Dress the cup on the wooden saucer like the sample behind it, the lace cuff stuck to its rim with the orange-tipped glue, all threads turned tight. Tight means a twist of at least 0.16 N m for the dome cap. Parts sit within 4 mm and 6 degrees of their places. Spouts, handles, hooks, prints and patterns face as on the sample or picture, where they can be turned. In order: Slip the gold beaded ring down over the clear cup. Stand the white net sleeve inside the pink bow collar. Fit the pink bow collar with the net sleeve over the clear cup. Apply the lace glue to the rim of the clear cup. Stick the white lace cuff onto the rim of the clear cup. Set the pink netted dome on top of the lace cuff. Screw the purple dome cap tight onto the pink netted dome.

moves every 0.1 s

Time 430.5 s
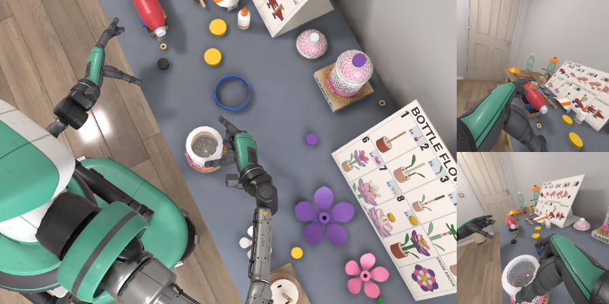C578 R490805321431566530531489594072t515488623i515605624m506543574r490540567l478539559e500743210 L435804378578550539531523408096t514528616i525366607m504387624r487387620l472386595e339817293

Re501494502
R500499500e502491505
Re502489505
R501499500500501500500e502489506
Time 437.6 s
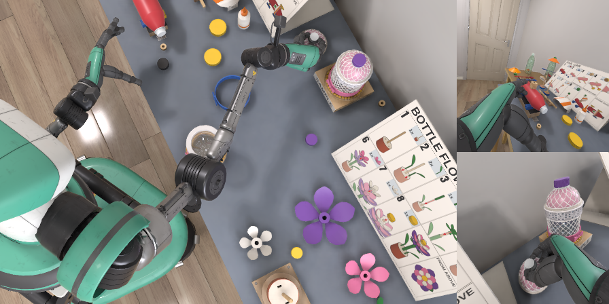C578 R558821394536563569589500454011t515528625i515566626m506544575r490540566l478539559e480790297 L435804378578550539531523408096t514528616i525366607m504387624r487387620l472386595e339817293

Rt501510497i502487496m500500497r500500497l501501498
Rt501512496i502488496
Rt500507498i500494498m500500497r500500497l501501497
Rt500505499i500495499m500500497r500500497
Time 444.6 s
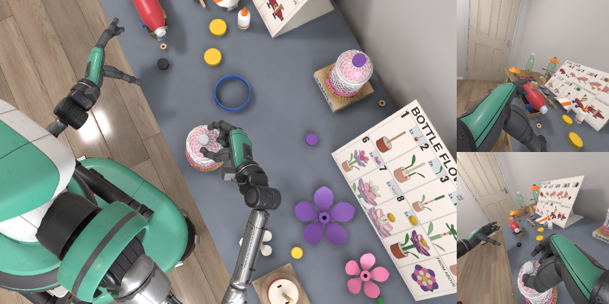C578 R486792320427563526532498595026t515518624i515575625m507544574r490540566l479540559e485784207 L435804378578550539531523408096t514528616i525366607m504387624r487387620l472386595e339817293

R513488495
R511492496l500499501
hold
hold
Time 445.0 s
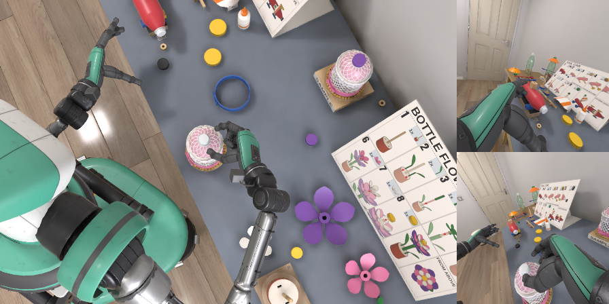C578 R489790319427563526532498595026t515518624i515575625m507544574r490540566l478539560e486783207 L435804378578550539531523408096t514528615i525366607m504387624r487387620l472386595e339817293

hold
Rt500499500i500501500m500500501
Rt500493502i501509502m499501512
Rt500482501i504519501m498509532
Rt500475499i507525499m499537546
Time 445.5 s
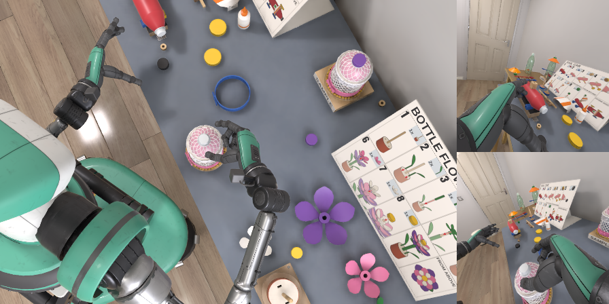C578 R489790319427563526532498595048t515506626i518591627m505548599r490540566l478539560e486783207 L435804378578550539531523408096t514528615i525366607m504387624r487387620l472386595e339817293

Rt500478497m501559535
Ri505510498m502545516
Ri502504499m501527502
hold
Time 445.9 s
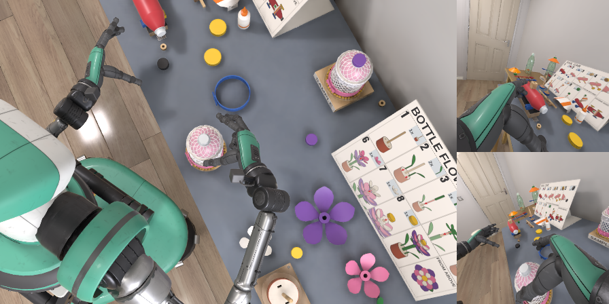C578 R489790319427563526532498595096t515488623i523605624m506603626r490540566l478539560e486783207 L435804378578550539531523408096t514528615i525366607m504387624r487387620l472386595e339817293

hold
hold
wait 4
L503499496499504499500t501486507i497518513m500505500r501504500l500508506e491501511
L507499492499508498500i496525516e483503523
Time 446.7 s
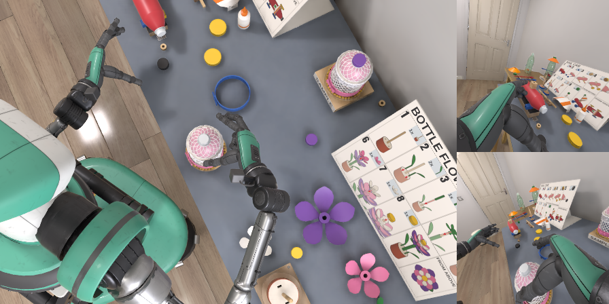C578 R489790319427563526532498595096t515488623i523605625m506606625r490540566l478539560e486783207 L436804378579550537529523407096t514525617i524370611m504388624r487389620l472388597e337817295

R500499500 L511499488498512497500e477503533
L514500485497516496500i499511505e476502537
L516499484496518496500e479500535
L516500483496518496500e483498531
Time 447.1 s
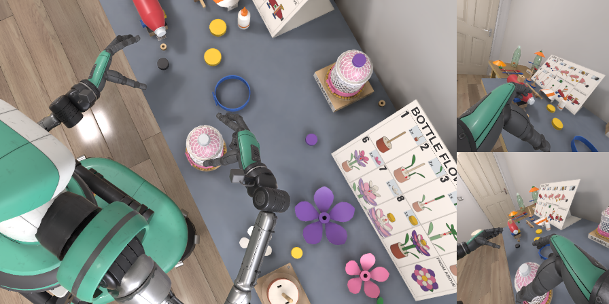C578 R489789319427563526532498595096t515488623i523605625m506606625r490540566l478539560e486783207 L442804371587546518510518402096t515514622i521392623m504391624r488391620l472394601e329818309

L516499482496518496500
L517500482496519496500
L517499483496519495500
L517500483497519495500
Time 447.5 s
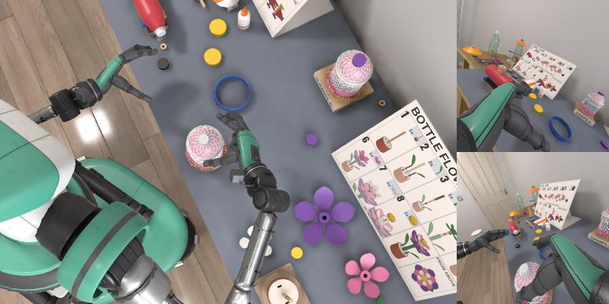C578 R489789319427563526532498595096t515488623i523605625m506606625r490540566l478539560e486783207 L449804362591541492485512402096t515514622i521392623m504391624r488391620l472394601e324816322

L518500482497518496500
L518500482496518496500
L518500483496519496500
R500500500 L518499483496519495500
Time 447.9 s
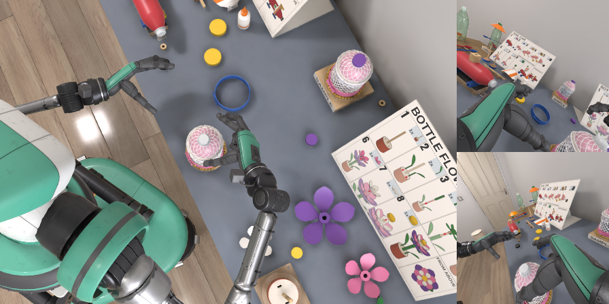C578 R489789319427563526532498595096t515488623i523605625m506606625r490540566l478539560e486783207 L456803354587534466461509408096t515514622i521392623m504391624r488391620l472394601e323813337

L518499483496519495500
L518500482496519496500
L519500482497519496500
L519500482497518495500
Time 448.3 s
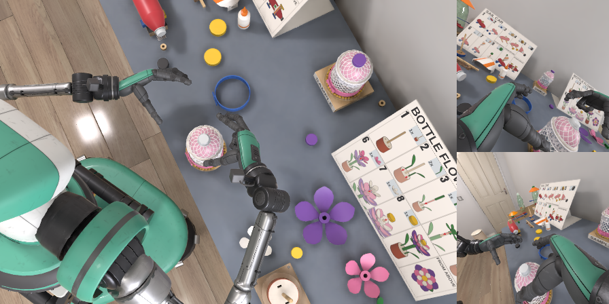C578 R489789319427563526532498595096t515488623i523605625m506606625r490540566l478539560e486783207 L463803345577526442438507422096t515514622i521392623m504391624r488391620l472394601e328806355

L519500482497518495500
L518500483497517496500
L515500487497514497500
L511500491498511498500
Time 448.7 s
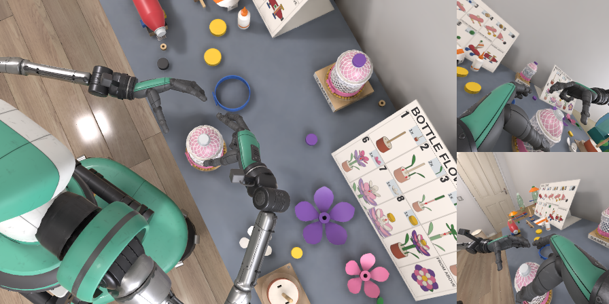C578 R489789319427563526532498595096t515488623i523605625m506606625r490540566l478539560e486783207 L469803338564519426424508436096t515514622i521392623m504391624r488391620l472394601e338793373

L506500495
hold
hold
hold
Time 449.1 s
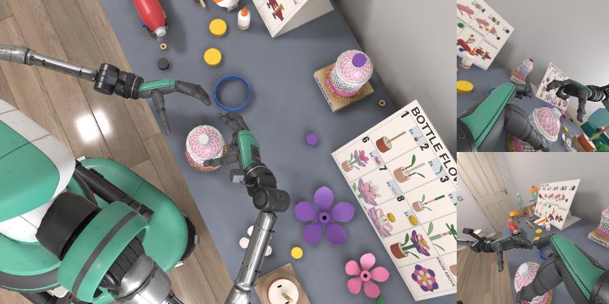C578 R489789319427563526532498595096t515488623i523605625m506606625r490540566l478539560e486783207 L471803336559517421419508441096t515514622i521392623m504391624r488391620l472394601e342788377

hold
hold
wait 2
R500493500
R500485500
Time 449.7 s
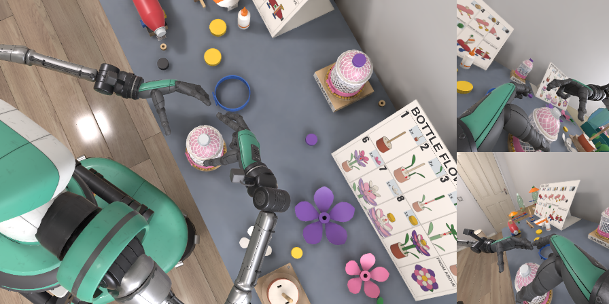C578 R489788319427563526532498595096t515488623i523605625m506606625r490540566l478539560e486783207 L471803336559517421419509442096t515514622i521392623m504391624r488391620l472394601e342788377

R500479500
R500477500
R500478500
R499482500
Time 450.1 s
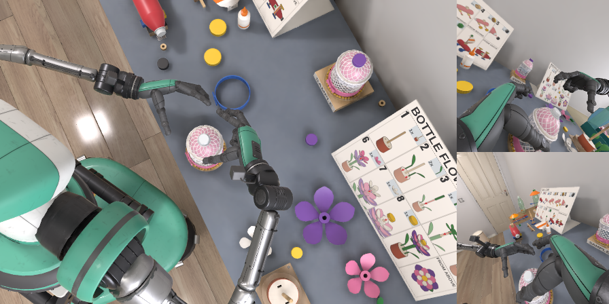C578 R489779319427563526532498595096t515488623i523605625m506606625r490540566l478539560e489780208 L471803336559517421419509442096t515514622i521392623m504391624r488391620l472394601e342788377

R499488500
hold
hold
hold
hold
